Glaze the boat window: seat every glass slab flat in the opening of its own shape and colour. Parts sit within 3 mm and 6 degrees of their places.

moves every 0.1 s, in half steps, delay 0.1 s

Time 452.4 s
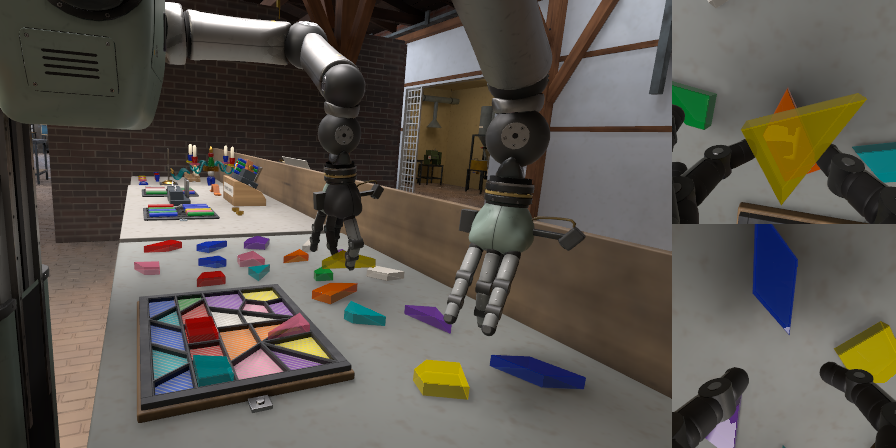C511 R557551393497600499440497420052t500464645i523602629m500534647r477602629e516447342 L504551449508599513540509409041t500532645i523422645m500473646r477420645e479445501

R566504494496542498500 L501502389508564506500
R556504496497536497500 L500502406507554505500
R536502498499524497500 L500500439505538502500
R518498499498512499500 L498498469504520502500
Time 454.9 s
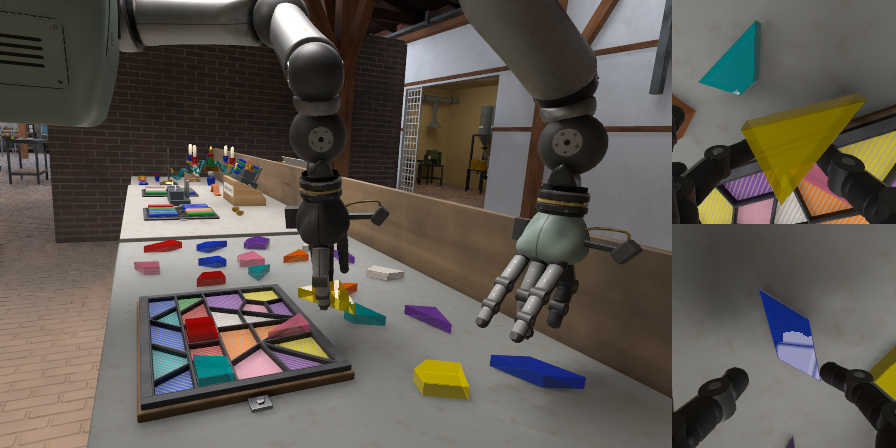C511 R569552386497600498421496439052t500464645i523602629m500534647r477602629e517452345 L496552407509598518493519402041t500532645i523422645m500473646r477420645e469445454

B469454536
B472460531
B477467525
B483476519
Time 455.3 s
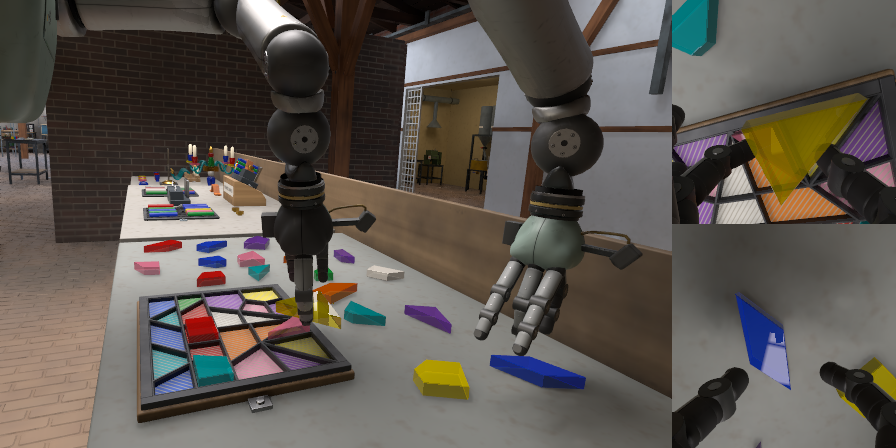C511 R565552381497600497428496431052t500464645i523602629m500534647r477602629e517452336 L490553394507598520504519402041t500532645i523422645m500473646r477420645e457445438

B491486511
hold
hold
hold
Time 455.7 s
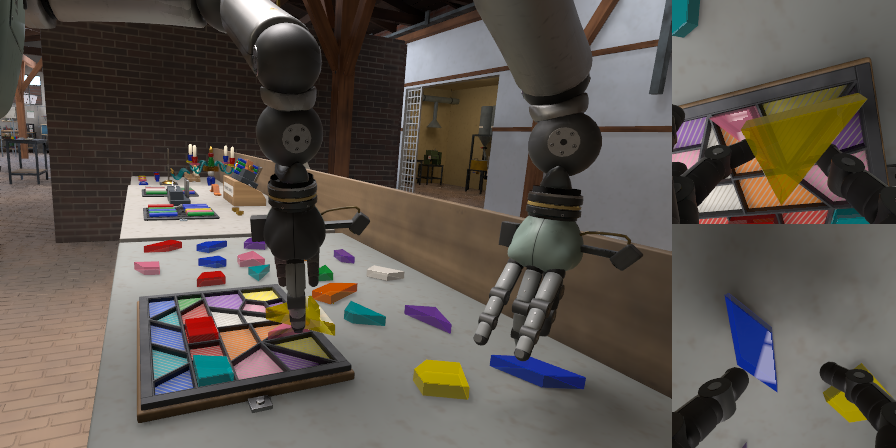C511 R564552379497600497431496428052t500464645i523602629m500534647r477602629e517452333 L488552390506598520508519402041t500532645i523422645m500473646r477420645e454445432

hold
hold
hold
hold
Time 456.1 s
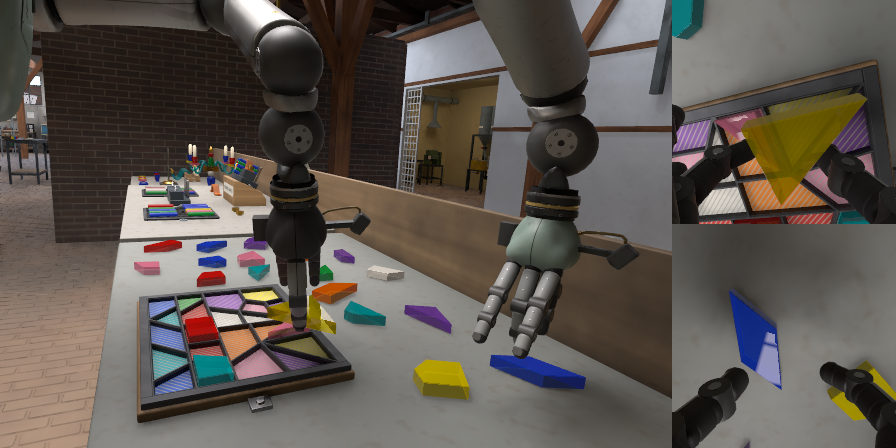C511 R564552380497600497431496428052t500464645i523602629m500534647r477602629e517452332 L489553391506598519507519402041t500532645i523422645m500473646r477420645e454445432

hold
hold
L497502501
R496496498 L496506498
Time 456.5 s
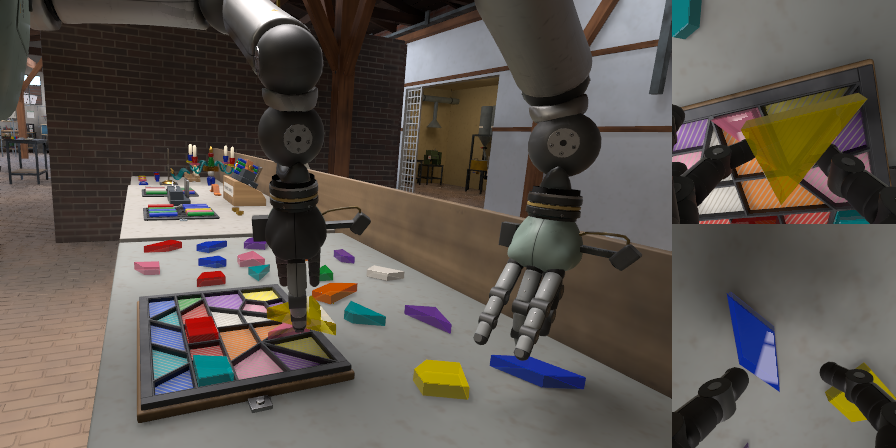C511 R564552380497600497431496428052t500464645i523602629m500534647r477602629e517452332 L489553390506598520507519402041t500532645i523422645m500473646r477420645e454445432

L496514498503500499500
L497520501
L497524501
L495524502
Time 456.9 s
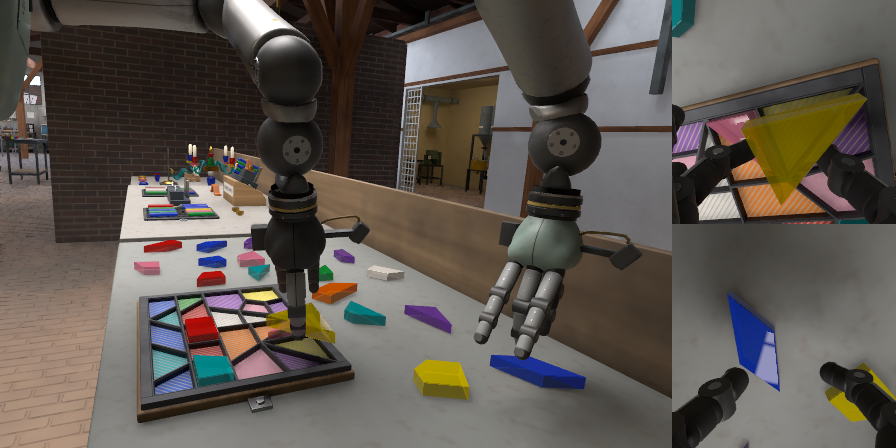C511 R564552380497600497431496428052t500464645i523602629m500534647r477602629e517452332 L489556390507598521508520402041t500532645i523422645m500473646r477420645e454447430

L495520502500502500500
L497516501t500492498m500512497
L498510499500500500500t500497499m500504499
L497508501t500501500m500500501
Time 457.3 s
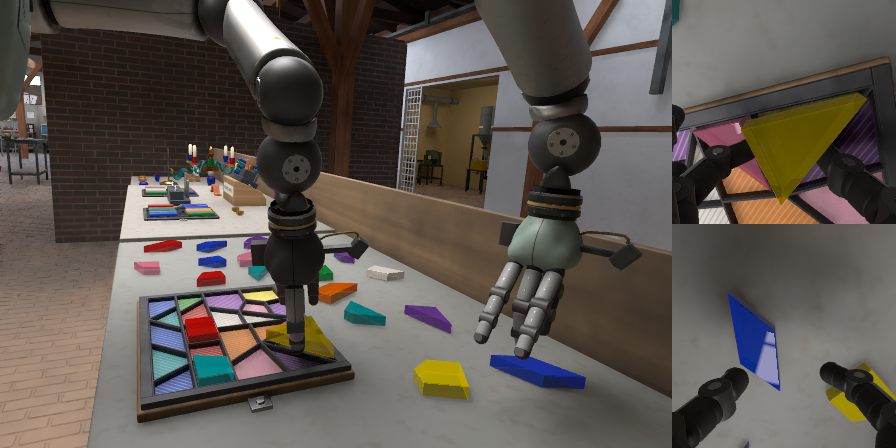C511 R564552380497600497431496428052t500464645i523602629m500534647r477602629e517452332 L489561390507598521507520402042t500532645i523422645m500473646r477420645e454450430

L497508501
Lt500501500m500500501
L497506503t500502500m500499501
L496504505t500504500m500497501
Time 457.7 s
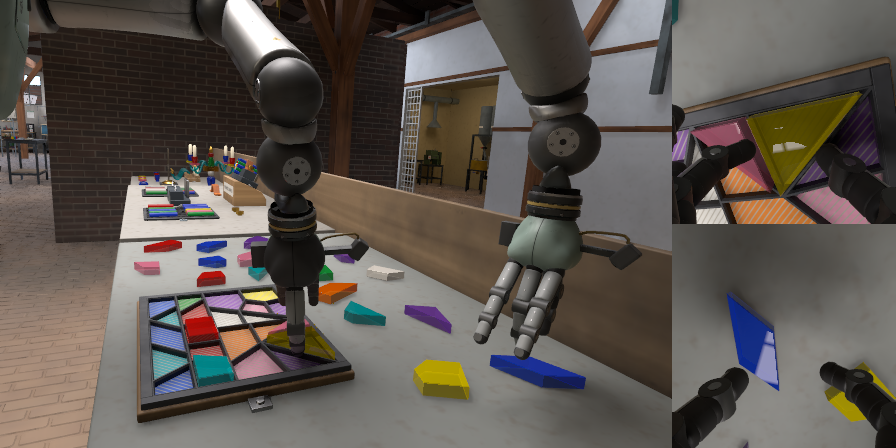C511 R564552380497600497431496428052t500464645i523602629m500534647r477602629e517452332 L489561390506597522507521403043t500533645i523422645m500472646r477420645e455450429

Lt500508500i500492496m500490501r500493496
Lt500512500i500486492m500485501r500488493
Li500484491m500483501r500484489
Lt500504500i500487491m500486501r500485489
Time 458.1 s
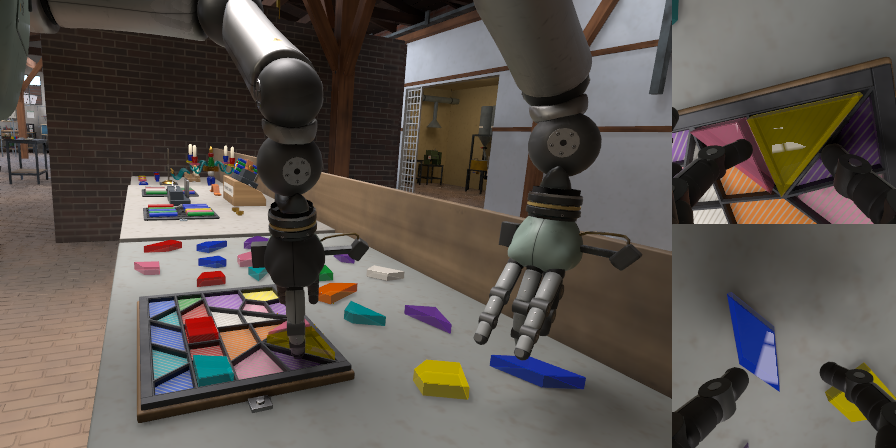C511 R564552380497600497431496428052t500464645i523602629m500534647r477602629e517452332 L489561390506597521507521402054t500539645i523416643m500467646r477414642e454450429

L497500503t500499500i500488491
L497492501i500495496r500493494
L497484501i500492493m500499500r500496496
L497474501t500496500m500506500
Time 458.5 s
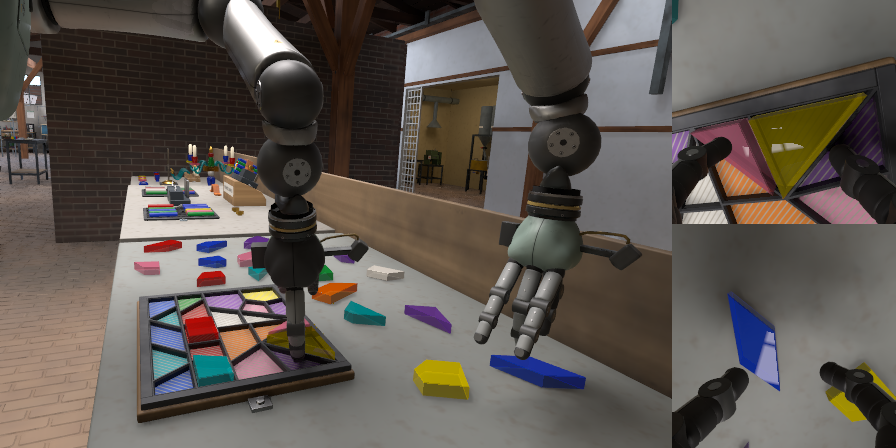C511 R564552380497600497431496428052t500464645i523602629m500534647r477602629e517452332 L489561391506598521507520402071t500542645i523403634m500453647r477400631e454450430

L497468503498496499500t500495500m500510500
L497472512497482497500i500497497m500511500
L499480523497464492500i500498498m500503500
L501486538494438489500t500492499i500500499m500508499r500501501
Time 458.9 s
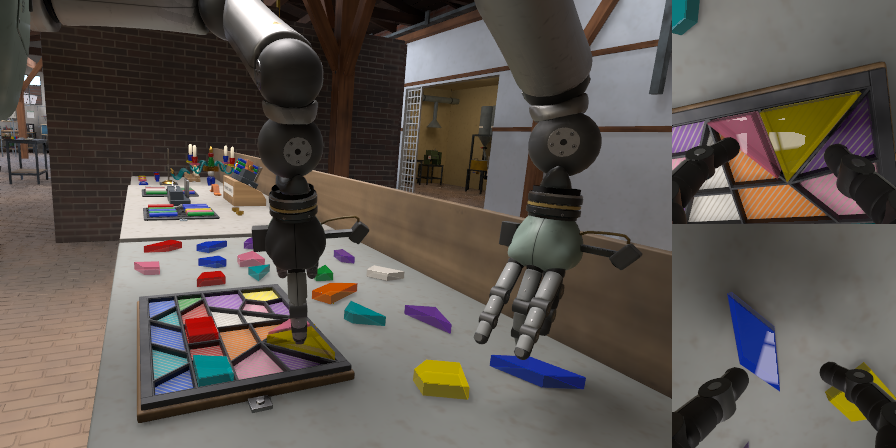C511 R564552380497600497431496428052t500464645i523602629m500534647r477602629e517452332 L489555392506598520513519403060t500539645i523400631m500461647r477398629e454447433

Re500504511 L501490553491416485500t500498500i500497497m500502500r500499500e486508553
L501494562490400483500t500498500i500497497m500505500r500500501e482496556
L502496564490392483500t500502500i500498498m500500501e481496553
L502498566490392483500i500498498r500501501e479496554
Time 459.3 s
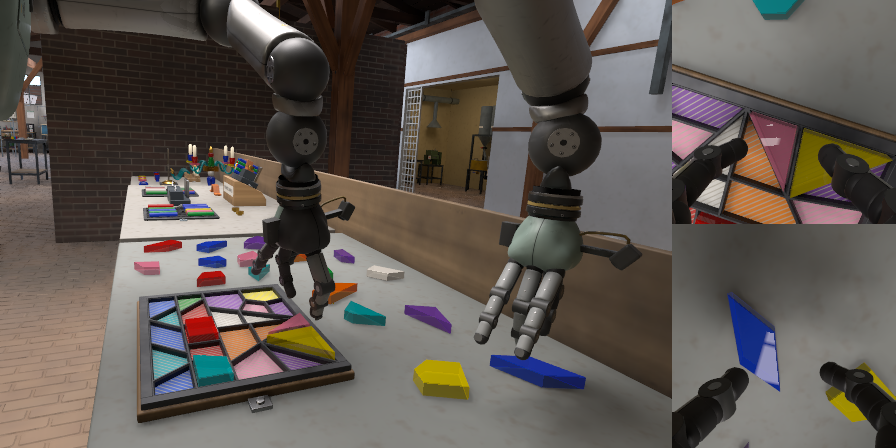C511 R564552380497600497431496428052t500464645i523602629m500534647r477602629e517452332 L489553402506598518567509427051t500535645i523402633m500466646r477397628e451447444

L502498566490390483500t500501500m500499500e475506557
L502498564489390484500i500494495e472522560
L503500567489390484500e471518555
L503500567490392487500i500493494e474504545
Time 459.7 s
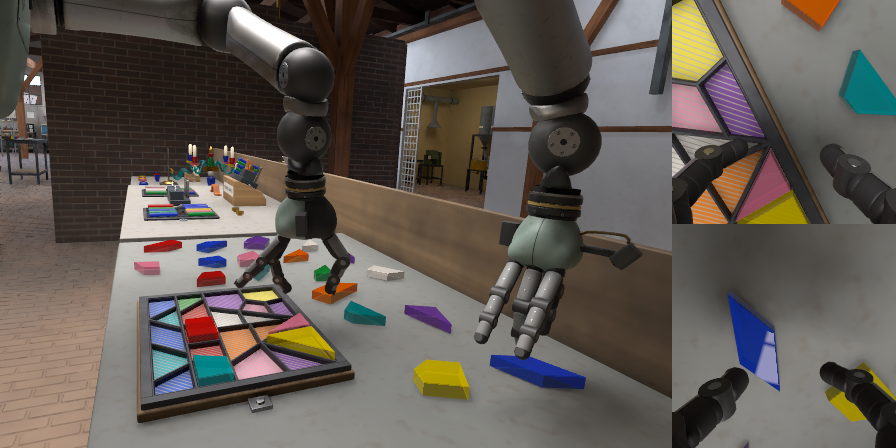C511 R564552380497600497431496428052t500464645i523602629m500534647r477602629e517452332 L490553416506599515600494501053t500536645i523403634m500466647r477397629e445448456

L502498564490392487500i500497497e473506543
L502498564490390487500e473520543
L503496567490388489500
L501500568491390490500e471516536
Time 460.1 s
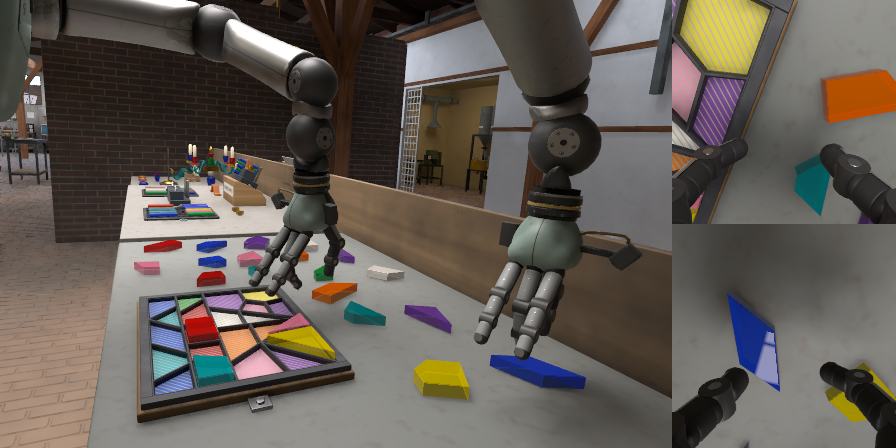C511 R564552380497600497431496428052t500464645i523602629m500534647r477602629e517452332 L492553431505599512566488575053t500536645i523398629m500466647r477397629e438450467

L501500568491390490500e473506532
L503496567491390492500e475508528
L502496564491390492500e473520527
L501500564491390492500e474524526
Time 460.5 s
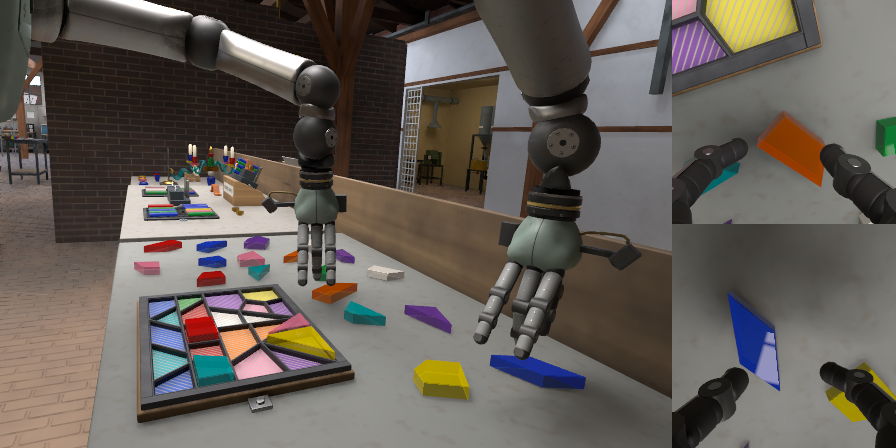C511 R564552380497600497431496428052t500464645i523602629m500534647r477602629e517452332 L493553446504600508487492599053t500536645i523397629m500466647r477397629e432453475

L500504565492392494500e476526520
L503506567491390496500e484518512
L502512564491388496500e485512509
L502516564491390496500e493518506
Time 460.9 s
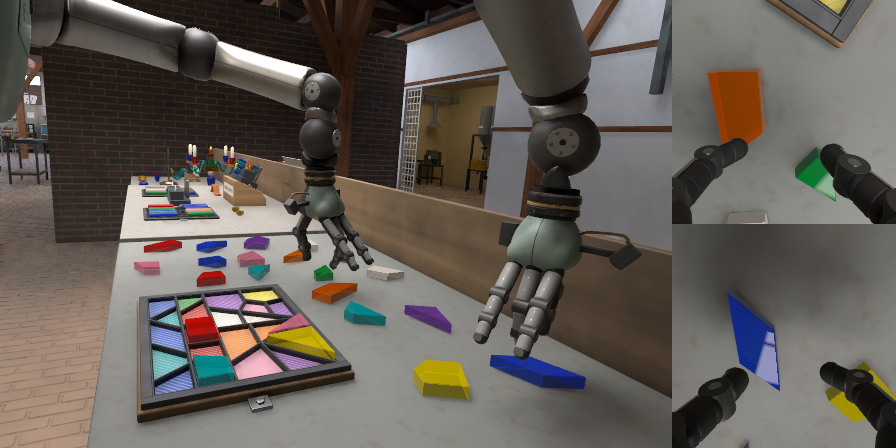C511 R564552380497600497431496428052t500464645i523602629m500534647r477602629e517452332 L494554460504600505417500556053t500536645i523397629m500466647r477397629e426457480

L503520563493394497500e496528500
L500520555495408498500e496528498
L500514544495426498500
L500508526496452498500
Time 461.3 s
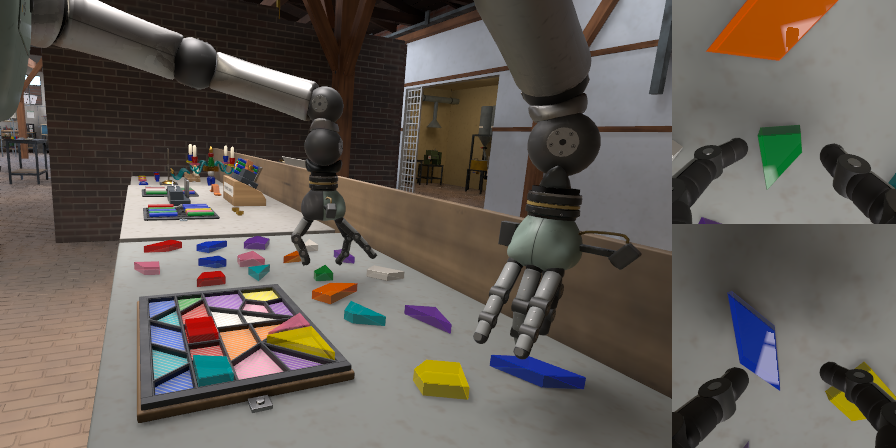C511 R564552380497600497431496428052t500464645i523602629m500534647r477602629e517452332 L495559473503600502402504481053t500536645i523397629m500466647r477397629e423462481

L497502512498478499500
L499498502500492500500
L498498499
hold
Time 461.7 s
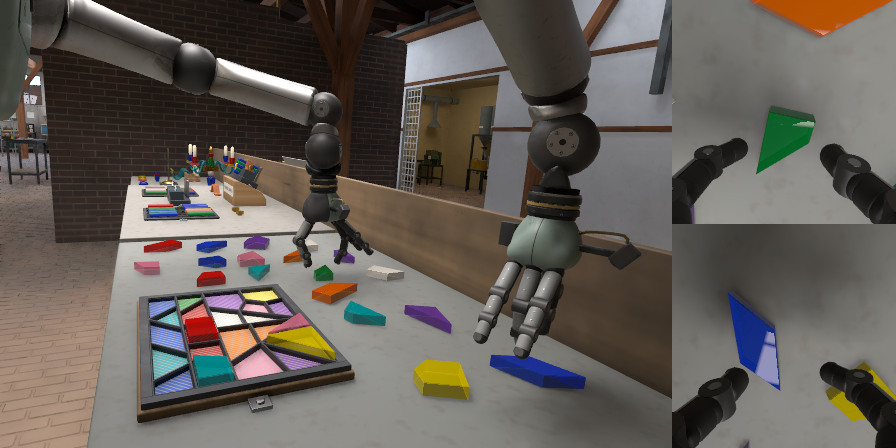C511 R564552380497600497431496428052t500464645i523602629m500534647r477602629e517452332 L495560477503600501409503458053t500536645i523397629m500466647r477397629e423464481

hold
hold
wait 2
L499498497
hold
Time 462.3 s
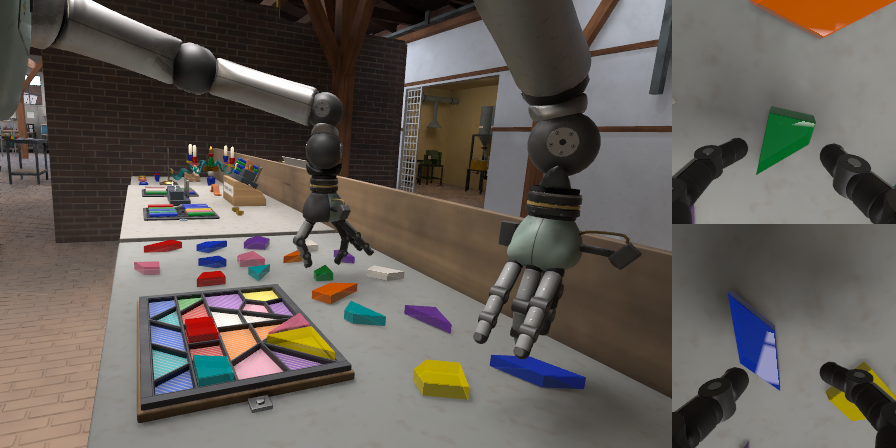C511 R564552380497600497431496428052t500464645i523602629m500534647r477602629e517452332 L495560477503600501409503458053t500536645i523397629m500466647r477397629e423464481

hold
hold
L495508498501500498500
L493518495
L493524495
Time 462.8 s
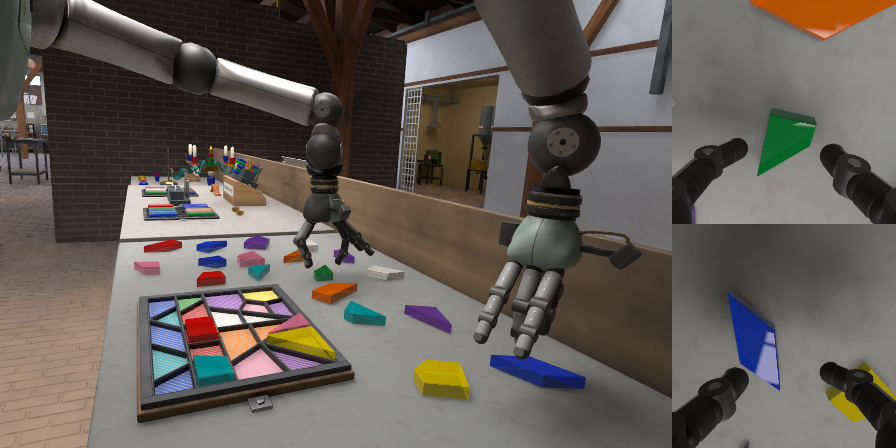C511 R564552380497600497431496428052t500464645i523602629m500534647r477602629e517452332 L495561477504600502409504458053t500536645i523397629m500466647r477397629e423464481

L496524498t500499500m500502500
L496518498t500495500m500505500
L498510499t500492500m500509500
Lt500489500m500511500
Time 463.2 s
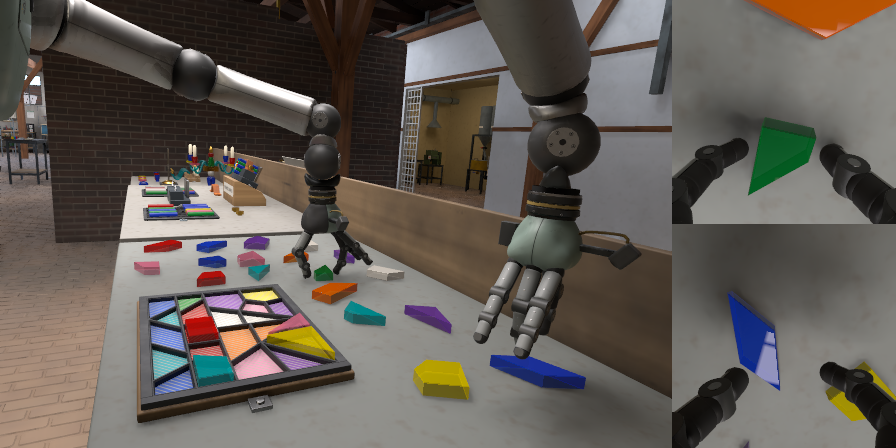C511 R564552380497600497431496428052t500464645i523602629m500534647r477602629e517452332 L495566476504600502409504458051t500535645i523397629m500467647r477397629e423467480

L496500498t500498500i500501501m500504499
Lt500494499i500504503m500509498r500502502
Lt500491498i500506505m500514496r500505505
Lt500490497i500506505m500516495r500508507
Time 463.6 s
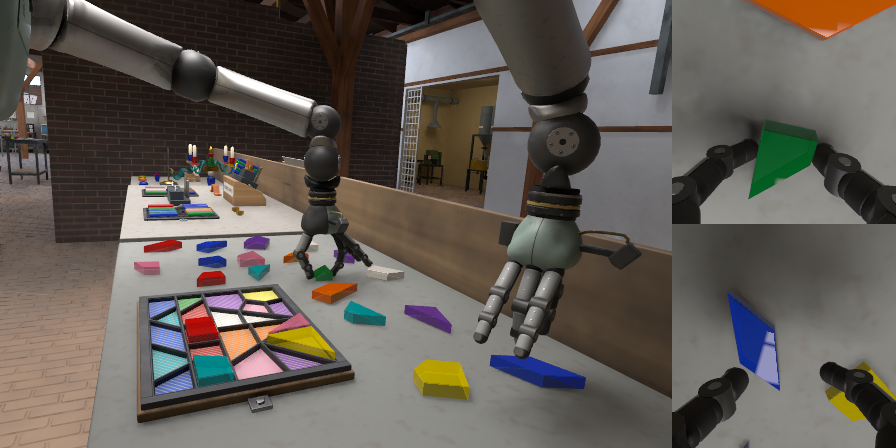C511 R564552380497600497431496428052t500464645i523602629m500534647r477602629e517452332 L495566476504600502409504458037t500529645i523398630m500474646r477398630e423468480

Lt500488497i500506505r500507506
L498498499i500506505r500506505
L498486499i500507505r500506504
R496498498 L498472499i500507504m500515496r500505504
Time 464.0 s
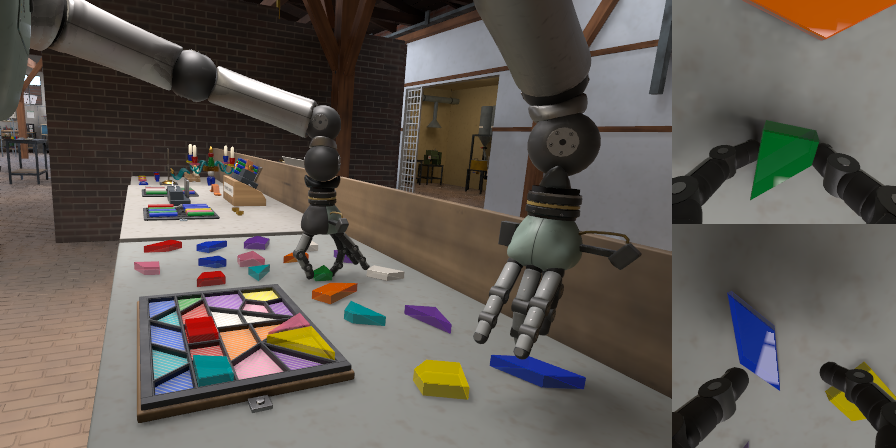C511 R564552380497600497431496428052t500464645i523602629m500534647r477602629e517452332 L495567476504600502409504458034t500528644i523405636m500476646r477405636e423468480

L496454498i500507504
L493444497500504500500i500507504r500505503
L485452489500518500500i500507504m500516495r500503502e498466510
L475466478502538501500i500507504e497460512
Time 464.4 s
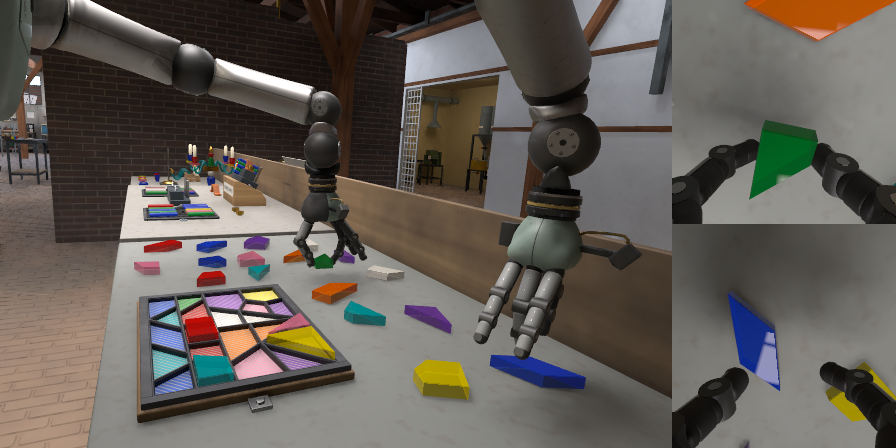C511 R564552380497600497431496428052t500464645i523602629m500534647r477602629e517452332 L495558476504600502409504459034t500527644i523414641m500476646r477411640e422464483

L456478461501564503500i500506503r500502501e486464516
L440484448501588503500e476474520
L432490440503602503500e475480517
L427496437503610503500i500502501r500502501e478482515
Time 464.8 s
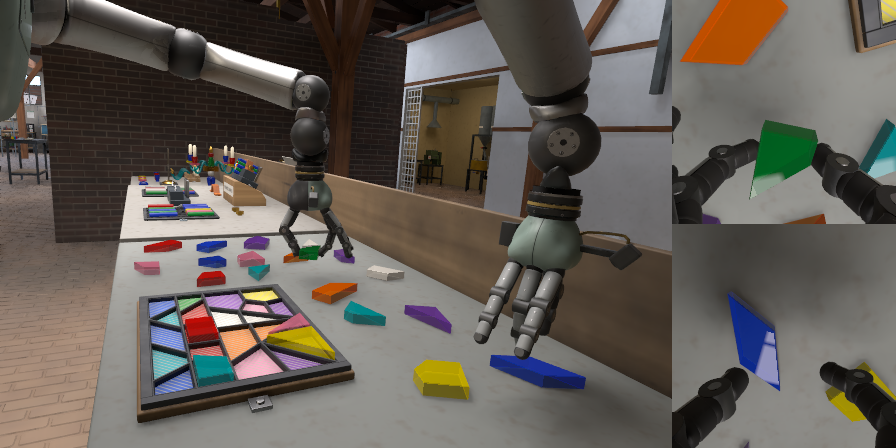C511 R564552380497600497431496428052t500464645i523602629m500534647r477602629e517452332 L486553468503600501400503505034t500527644i523421645m500476646r477414642e417456487

L426498435500612504500e484484511
L427496433498612504500e488480508
L424500434499614502500r500502501
L426502435499612502500
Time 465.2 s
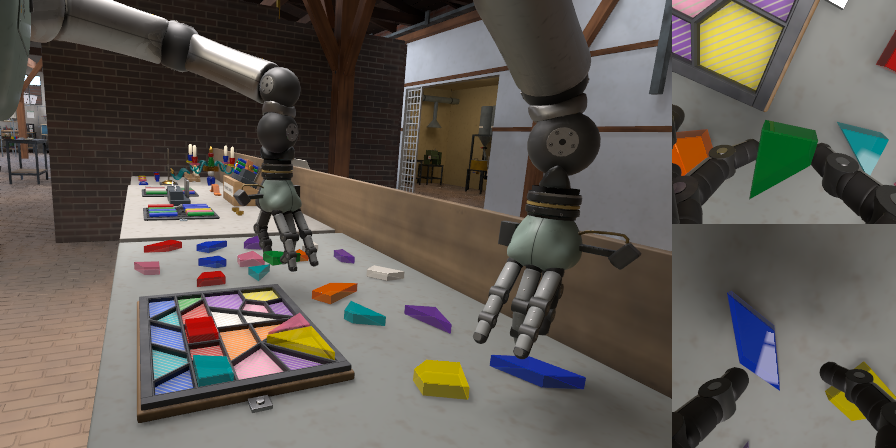C511 R564552380497600497431496428052t500464645i523602629m500534647r477602629e517452332 L470552454501600500438500578034t500527644i523422645m500476646r477416643e412451490

L426504435498614504500
L428504436497614501500r500502501e507490494
L428508436497612501500
L429510438497608501500
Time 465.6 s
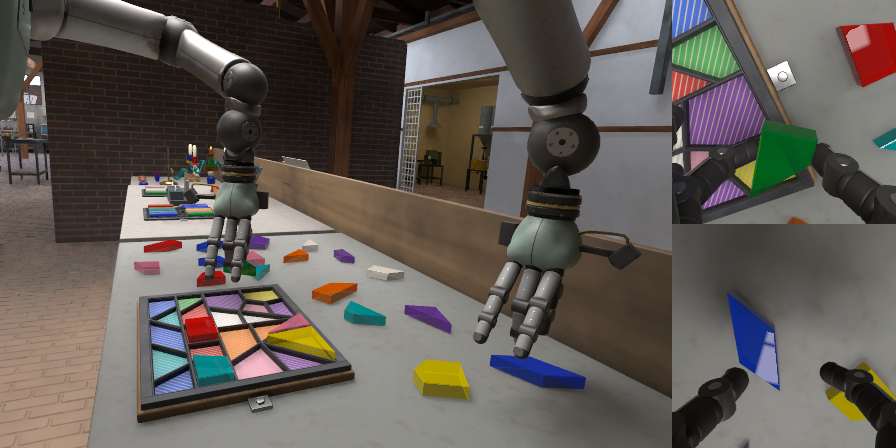C511 R564552380497600497431496428052t500464645i523602629m500534647r477602629e517452332 L454554440499600499520501598034t500527644i523423645m500476646r477417643e411449491

L437510444496594500500
L449508456496576500500
L466504472497550501500
L482502486499524502500e512496492
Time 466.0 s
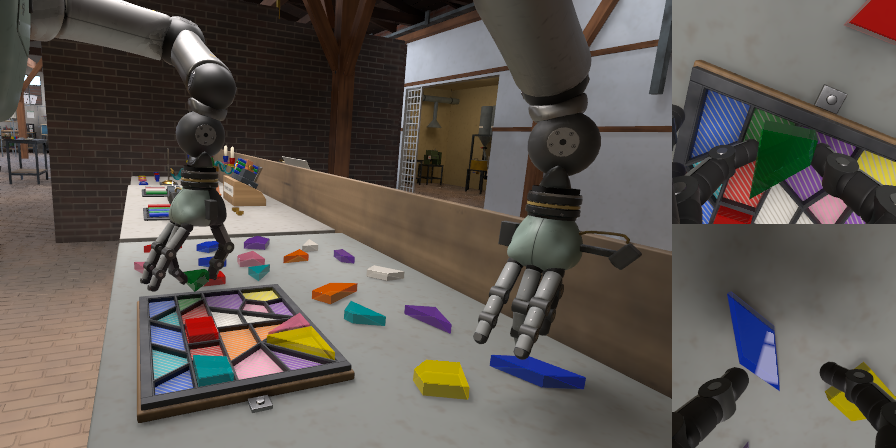C511 R564552380497600497431496428052t500464645i523602629m500534647r477602629e517452332 L441556428497600498579503561034t500527644i523423645m500476646r477418644e414450489

L493500495499508502500
hold
hold
hold
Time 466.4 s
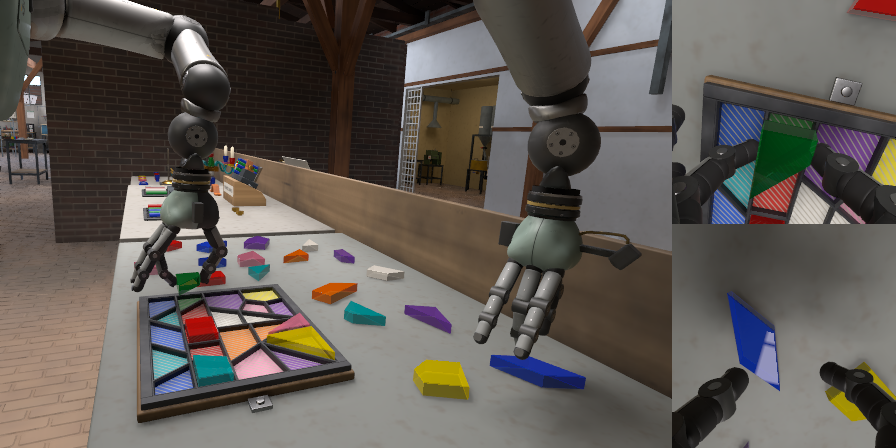C511 R564552380497600497431496428052t500464645i523602629m500534647r477602629e517452332 L439556427496600498586504552034t500527644i523423645m500476646r477418644e416450488

L501508498501500498500
L504518495
L502522495
L501520498
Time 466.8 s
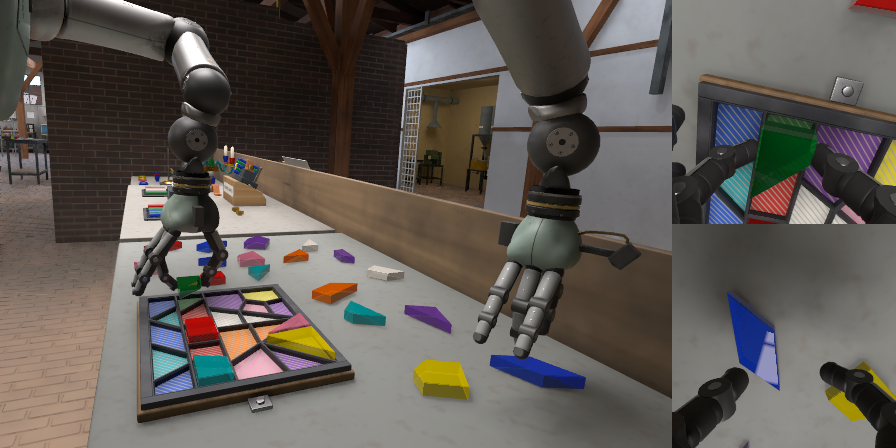C511 R564552380497600497431496428052t500464645i523602629m500534647r477602629e517452332 L439558426497600498586504552034t500527644i523423645m500476646r477418644e417452487

L497516501
L497512501t500492498m500512496r500501500
L498508499t500497499m500504499
Lt500501500m500500501r500499500
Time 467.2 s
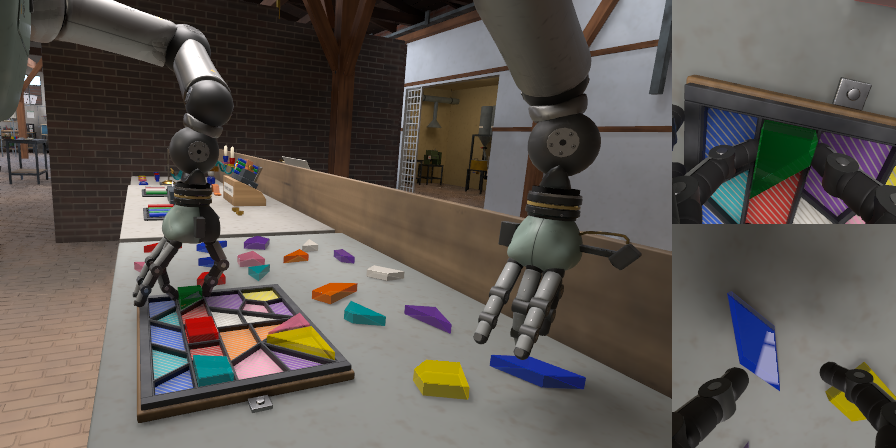C511 R564552380497600497431496428052t500464645i523602629m500534647r477602629e517452332 L439562426496600498586504552034t500527644i523423645m500476646r477419644e417455487

Lm500499500r500499500
L498502499t500501500
Lt500502500
Lt500504500m500498500
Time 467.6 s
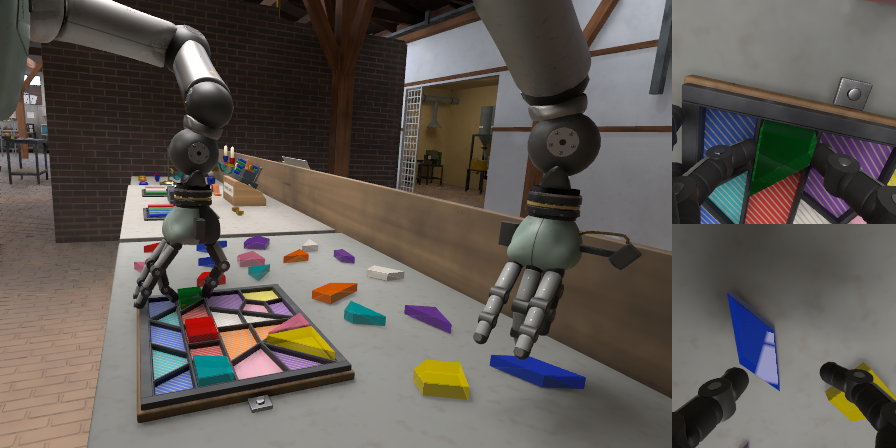C511 R564552380497600497431496428052t500464645i523602629m500534647r477602629e517452332 L440563426497600498586504552037t500528644i523423645m500473647r477418644e417455487

Lt500507501i500492496m500494500r500493496
Lt500508501i500486492m500493500r500489493
Lt500507501i500481488m500494500r500488493
Lt500502500i500485490m500498500r500489492
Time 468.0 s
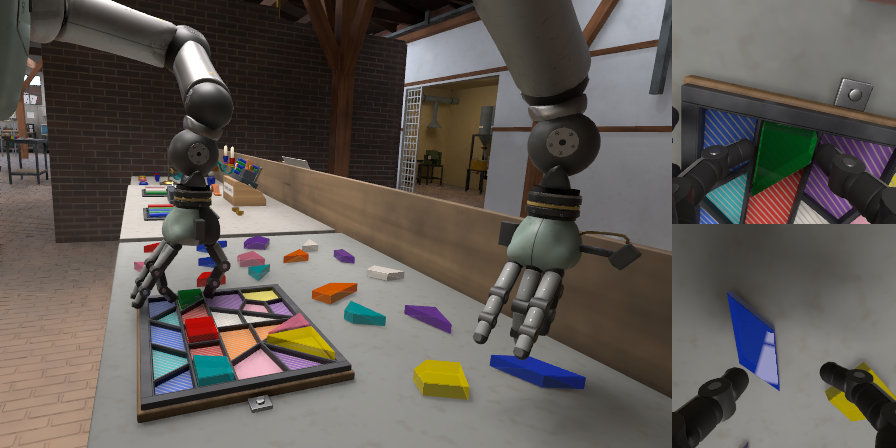C511 R564552380497600497431496428052t500464645i523602629m500534647r477602629e517452332 L440563426497600498586504552046t500533645i523417643m500469646r477413641e417455487

L498494499i500489492m500499500r500490492
L498486499i500492494r500491493
L497476501
L497466501
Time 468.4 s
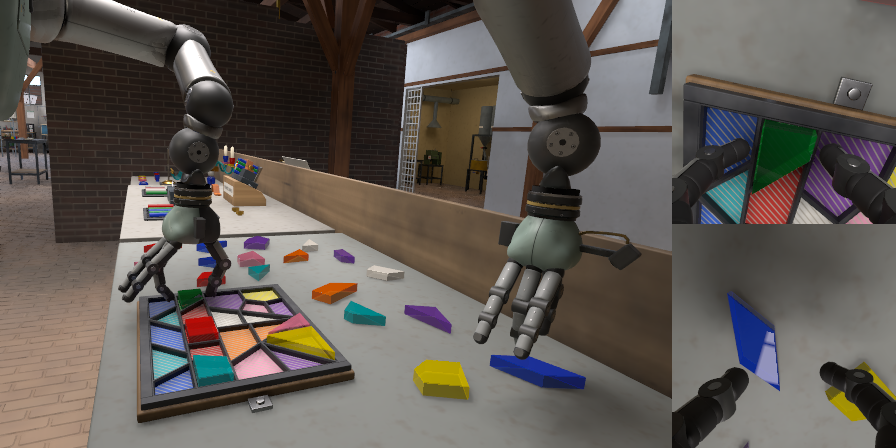C511 R564552380497600497431496428052t500464645i523602629m500534647r477602629e517452332 L440562426497600498586504552051t500536645i523400632m500467646r477401632e417454487

L498464510500498500500r500499499
L495472526500494500500
L492482553500490500500
L489488580500486500500
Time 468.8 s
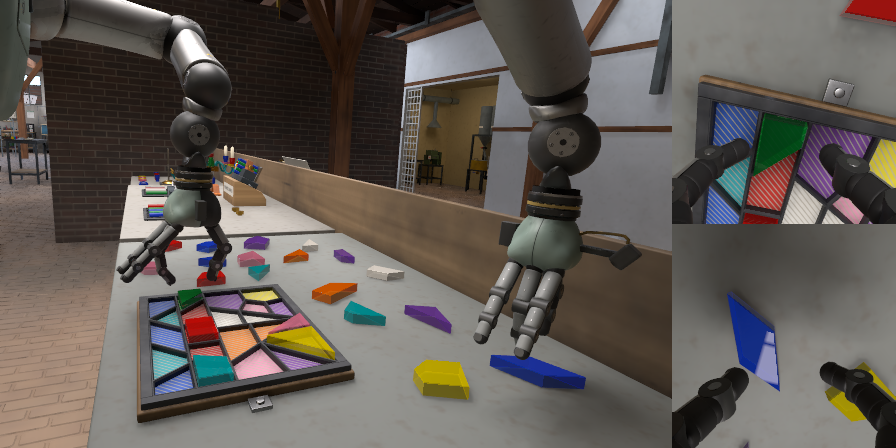C511 R564552380497600497431496428052t500464645i523602629m500534647r477602629e517452332 L439555429497600498584504553051t500535645i523398629m500467646r477398630e414449489

L488492602500482500500e411484540
L486498612500480500500e406486535
L486504616501480498500e404492530
L486510616501480498500e414496521
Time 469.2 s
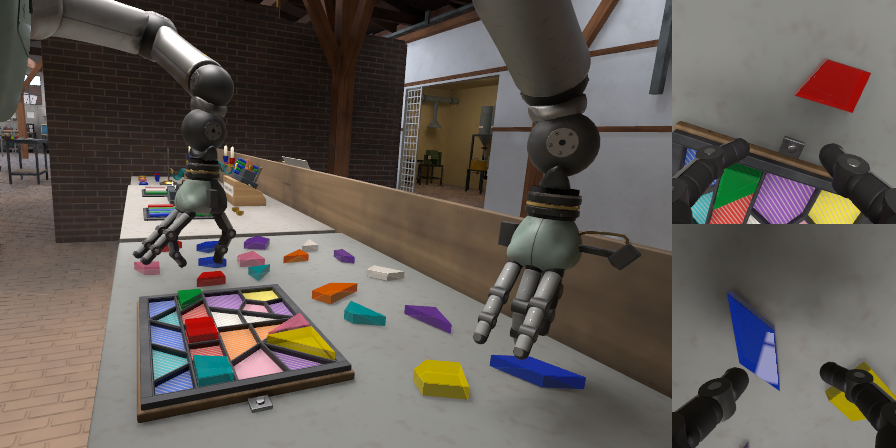C511 R564552380497600497431496428052t500464645i523602629m500534647r477602629e517452332 L437554450497600497577504564051t500535645i523398629m500467646r477398629e394446498

L485516614500480500500
L487518614500478500500
L488520606502480501500
L490516587502484501500
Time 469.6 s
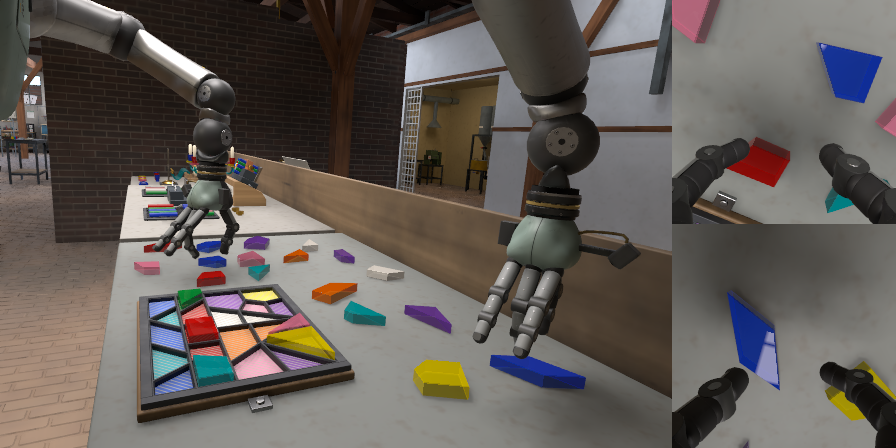C511 R564552380497600497431496428052t500464645i523602629m500534647r477602629e517452332 L434557476498600496566504575051t500535645i523398629m500467646r477398629e377447502

L493510560500488500500
L496506533
L499502513503498499500
hold
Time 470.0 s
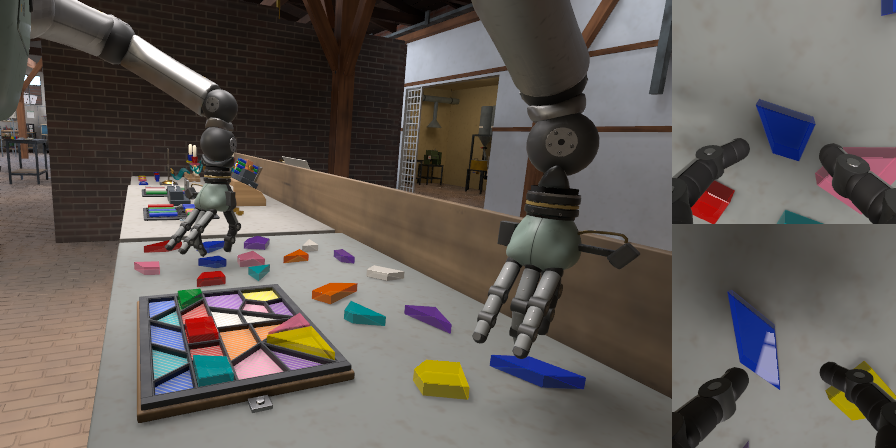C511 R564552380497600497431496428052t500464645i523602629m500534647r477602629e517452332 L433560490498600496558505581051t500535645i523398629m500467646r477398629e372448502

hold
hold
hold
hold
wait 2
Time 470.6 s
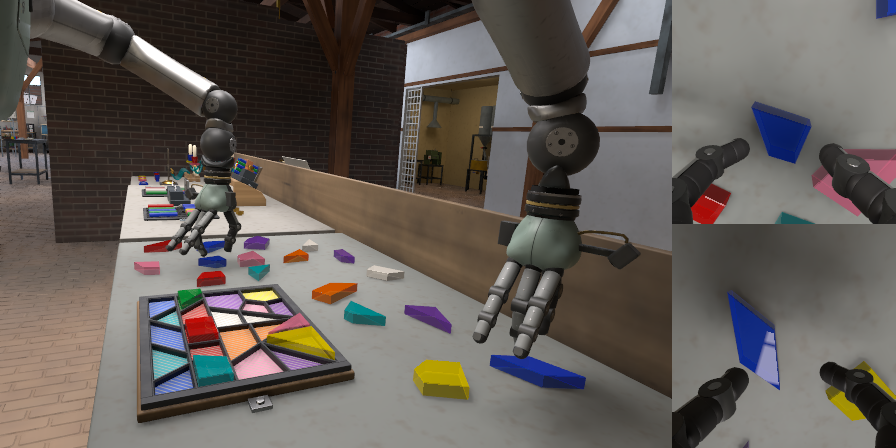C511 R564552380497600497431496428052t500464645i523602629m500534647r477602629e517452332 L433560491498600497558504581051t500535645i523398629m500467646r477398629e372448502

L500506496500496500500
L500516496500494500500
L500524496500496500500
L499524497500498500500t500498500m500501500
L498516499500498500500t500495500m500505500
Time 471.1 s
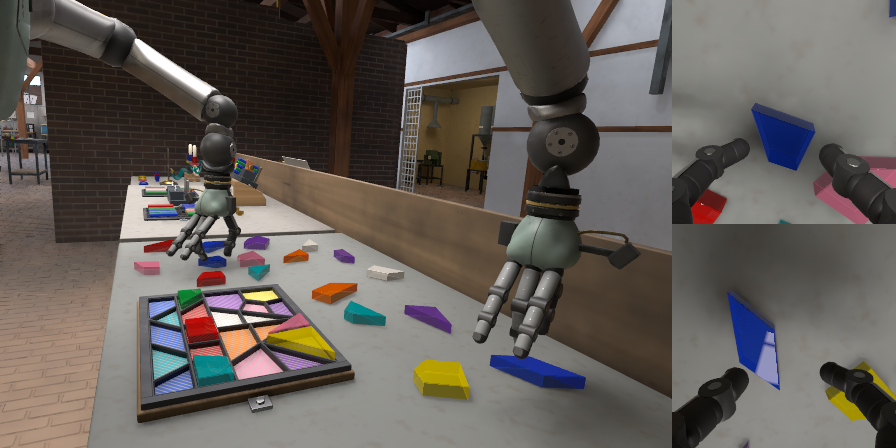C511 R564552380497600497431496428052t500464645i523602629m500534647r477602629e517452332 L433564490498600497556504583051t500535645i523398629m500467646r477398629e373450502

L498508499t500492500m500508500
L499502497t500489500m500511500
Lt500498500m500503500
Lt500494499i500502501m500508498r500503502
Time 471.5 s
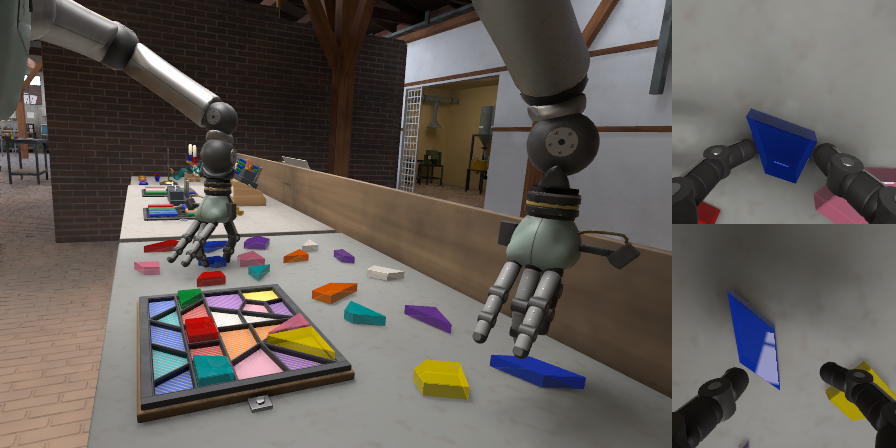C511 R564552380497600497431496428052t500464645i523602629m500534647r477602629e517452332 L433566490498600497555504583038t500529645i523398629m500474646r477398629e374451502

Lt500491498i500505504m500513496r500506505
Lt500493499i500506505m500509498r500506505
Lt500495499i500506505m500505499r500506505
L499496497i500506505m500506499r500506505
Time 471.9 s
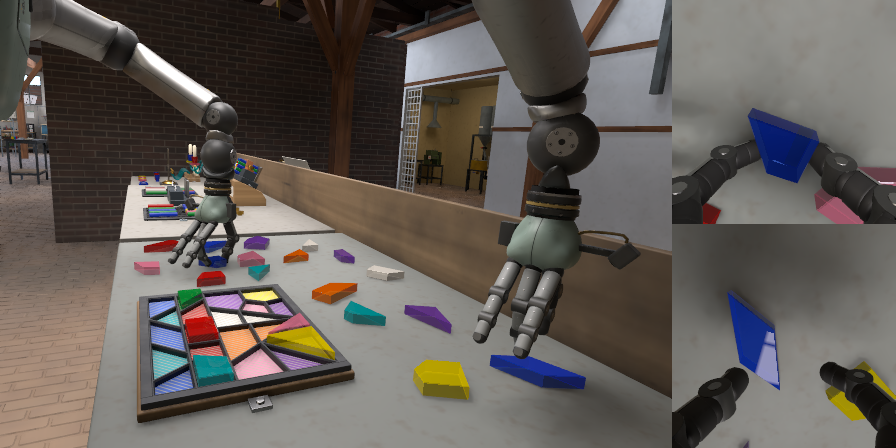C511 R564552380497600497431496428052t500464645i523602629m500534647r477602629e517452332 L433566490498600497555504583031t500526645i523402633m500477646r477402633e374451502

L499486497i500507505m500507498r500507505
L499472497t500494499i500507504m500508498r500507504
L499456497i500505503m500509498r500505503
L499446493500502500500i500505503r500505503
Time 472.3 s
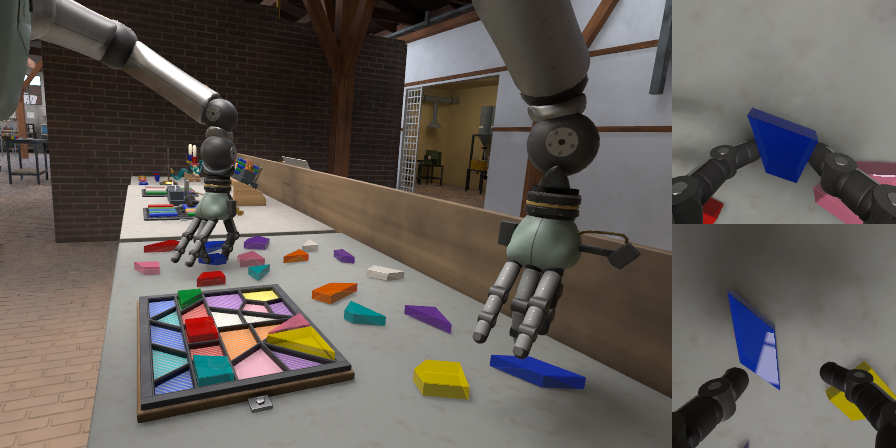C511 R564552380497600497431496428052t500464645i523602629m500534647r477602629e517452332 L433564490498600497555504583032t500526645i523409639m500477646r477410639e373450502

L501454478500510500500t500493498i500507504m500511497r500507504
L506466457500518500500t500492497m500512496
L514478423501530498500t500491497i500505503m500514495r500505503
L518484394501542498500t500490497i500504502m500516495r500504502
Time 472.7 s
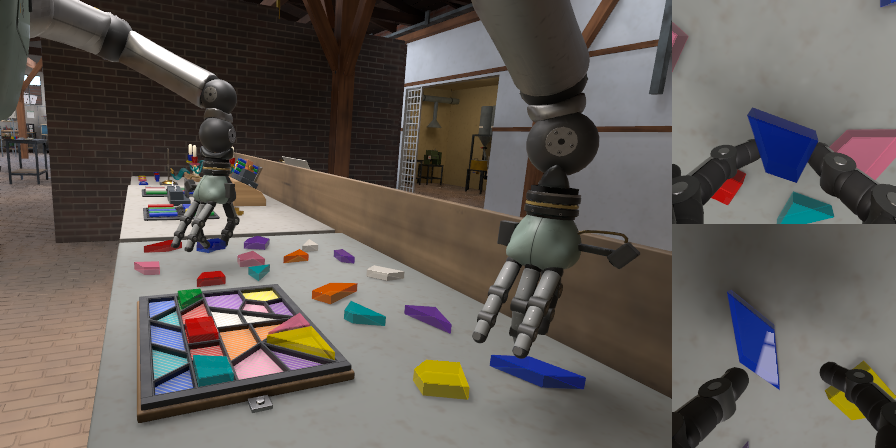C511 R563552380497600497431496428052t500464645i523602629m500534647r477602629e517452332 L434554486498600497561504579031t500526645i523416643m500477646r477417643e372447502

L519490377499550497500e569494493
L520494369499554497500e590498485
L520498369499554497500i500502501r500502500e602502477
L520500369500552496500e608504468
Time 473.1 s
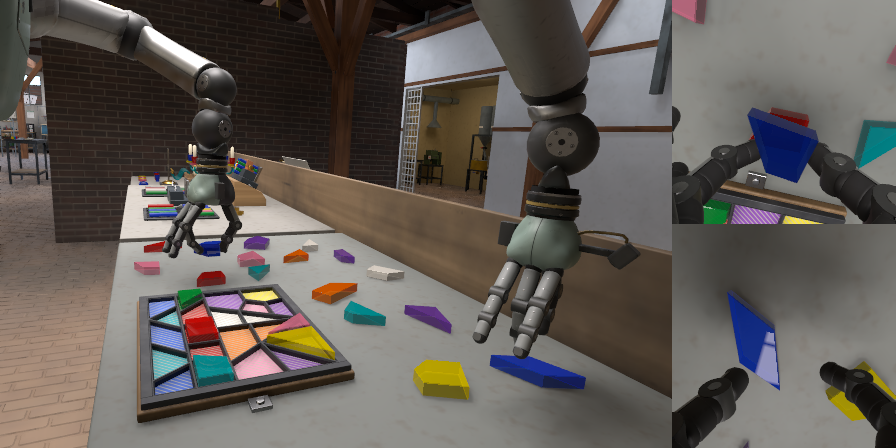C511 R564552380497600497431496428052t500464645i523602629m500534647r477602629e517452332 L438552460499600497585502552030t500525645i523420644m500478646r477420645e386446500

L521498372500552496500e615502456
L519498371501554498500
L520498369501554498500
L520498369500552496500
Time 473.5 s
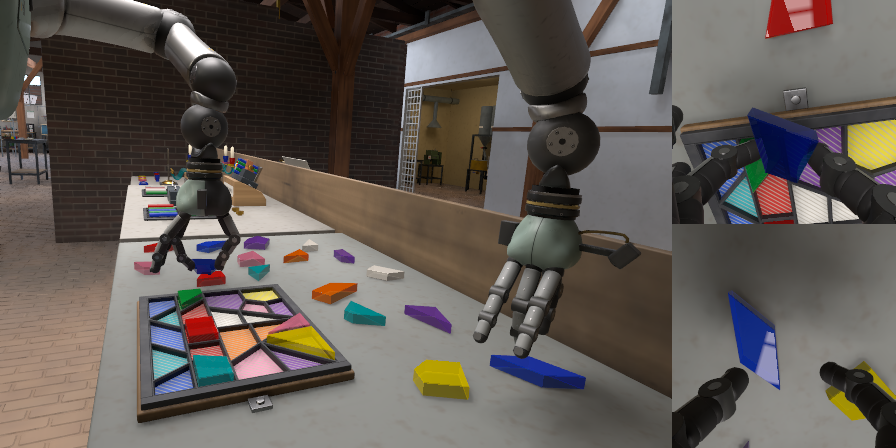C511 R564552380497600497431496428052t500464645i523602629m500534647r477602629e517452332 L443552432500600498599500514030t500525645i523421645m500478646r477422645e412446491

L519498371500552496500
L519500371501554498500
L519504371501554498500e591508387
L519506373502554496500e578506381
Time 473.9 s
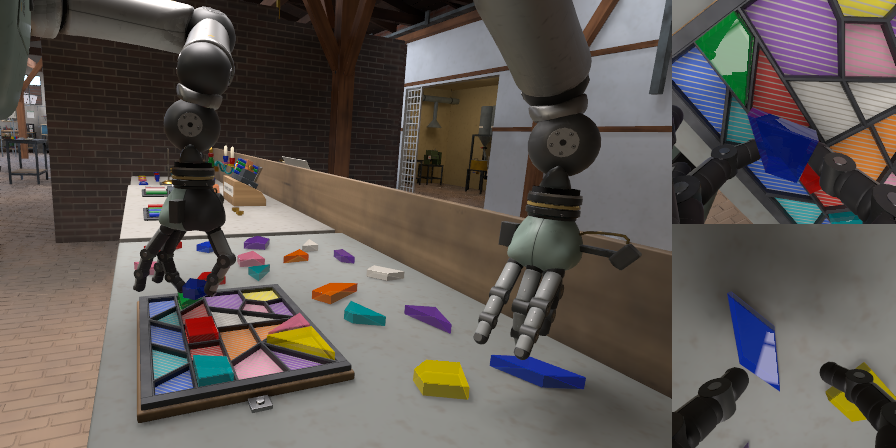C511 R564552380497600497431496428052t500464645i523602629m500534647r477602629e517452332 L449553404501600499596498473030t500525645i523422645m500478646r477422644e436450470

Re498506510 L519508373502552496500e564510378
L518508375501552498500
L515508395499544497500
L511508415499536497500
